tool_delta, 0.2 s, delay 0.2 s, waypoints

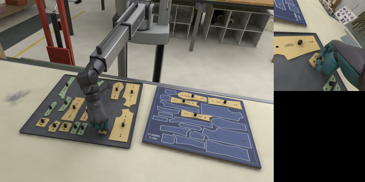R -125 664 565, 0 100 0, 44 0 -90, 0, tips 18 35 104, 19 59 104, 7 33 78, -8 29 71, -17 30 61. Base. Camera 685, 2 62 78, 100 -4 0

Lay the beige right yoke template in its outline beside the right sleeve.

R539490470500500517501t500503498i501496498m500499496r500499496l500501498
